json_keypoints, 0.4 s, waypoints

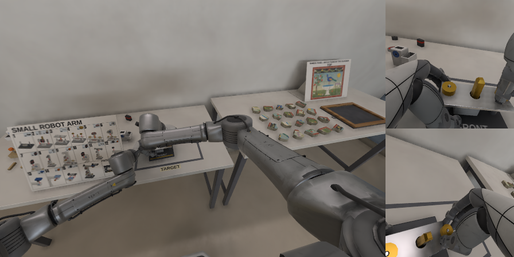R 685 9 75, 0 2 -100, 71 -70 -1, 18, tips 16 32 134, 26 67 135, 7 67 135, -11 44 63. L 681 101 30, 26 -63 -73, -94 -34 -5, 55, tips 13 -18 134, 25 -90 135, 7 -88 135, -11 -44 70. Base. Camera 136 -15 638, 74 -15 -66, -20 -98 0
{"right": {"points": [685.5, 6.8, 194.8, 671.5, 22.2, 75.1, 698.7, -4.5, 74.6], "thumb": [15.6, 32.5, 134.2], "index": [25.7, 67.1, 135.5], "middle": [6.5, 66.6, 134.8], "ring": [-10.7, 44.5, 63.2]}, "left": {"points": [649.6, 175.9, 118.5, 646.1, 88.0, 28.6, 716.7, 113.7, 32.2], "thumb": [13.3, -17.9, 133.7], "index": [25.4, -90.1, 135.4], "middle": [7.4, -88.4, 134.8], "ring": [-10.6, -43.8, 70.2]}, "base": [0.0, 0.0, 0.000]}

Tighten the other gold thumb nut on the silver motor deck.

{"right": {"points": [685.5, 8.6, 194.1, 670.4, 22.6, 74.2, 700.8, -4.5, 74.1], "thumb": [15.6, 31.5, 134.2], "index": [25.9, 68.7, 135.7], "middle": [6.0, 68.7, 135.1], "ring": [-10.6, 44.1, 65.7]}, "left": {"points": [649.1, 175.2, 110.2, 642.7, 87.2, 19.2, 719.4, 115.1, 23.5], "thumb": [12.4, -12.4, 134.3], "index": [25.4, -90.3, 135.4], "middle": [7.2, -90.6, 135.1], "ring": [-10.5, -43.8, 69.4]}}
